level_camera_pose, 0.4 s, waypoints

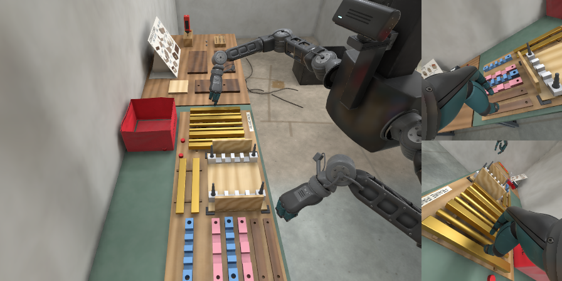R 12 820 1122, -17 98 -5, -4 -6 -100, 16, tips 15 25 125, 15 68 125, 6 43 74, -10 40 66. L 230 727 406, 0 100 0, 96 0 28, 12, tips 15 -28 124, 15 -66 125, 6 -44 74, -10 -40 66. Base. Camera 1698, -1 70 71, 100 1 0
R503705531483598495496494400016t500500500i500500500m500500500r500500500 L557682352500600500596500528012t500500500i500500500m500500500r500500500 B500500500

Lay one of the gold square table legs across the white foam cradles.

R503710534482598495502495400016 L557682351i500501500
